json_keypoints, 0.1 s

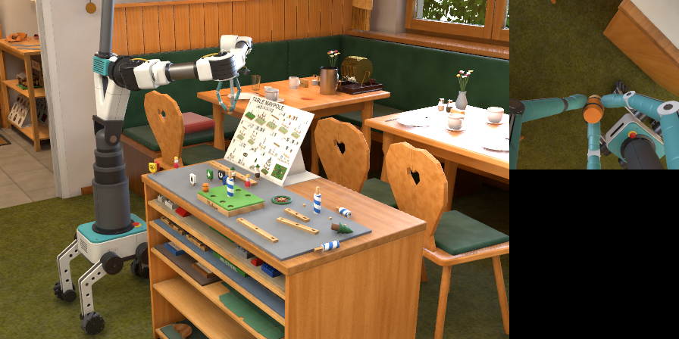R 508 -227 933, 0 0 -100, -98 -17 0, 20, tips 0 -16 198, 13 8 199, -15 9 199. Base. Camera -1067 -2666 1628, 54 78 -32, 82 -58 0
{"arm": {"points": [508.2, -227.4, 1052.6, 528.0, -223.6, 932.6, 489.0, -230.4, 932.5], "thumb": [0.0, -15.9, 198.4], "index": [12.9, 8.4, 198.9], "middle": [-15.1, 8.6, 198.9]}, "base": [0.0, 0.0, 0.000]}

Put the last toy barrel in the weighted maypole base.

{"arm": {"points": [508.0, -227.0, 1052.8, 520.4, -224.5, 932.8, 496.2, -228.7, 932.8], "thumb": [0.0, -5.1, 194.8], "index": [-2.9, 1.1, 192.9], "middle": [1.7, 0.2, 192.0]}, "base": [-60.0, 4.3, -0.008]}
